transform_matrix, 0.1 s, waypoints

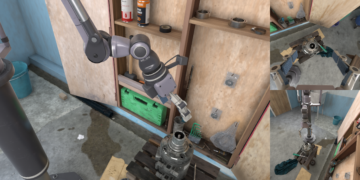R 544 -88 772, 46 -7 -88, 30 -92 23, 106. Camera 364 -499 1197, 10 77 -63, 99 -14 0
matrix: 0.834 0.299 0.463 0.544 0.373 -0.925 -0.074 -0.088 0.406 0.235 -0.883 0.772; gripper: 0.106

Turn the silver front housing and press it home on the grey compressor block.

matrix: 0.825 0.294 0.483 0.541 0.375 -0.924 -0.078 -0.088 0.424 0.246 -0.872 0.776
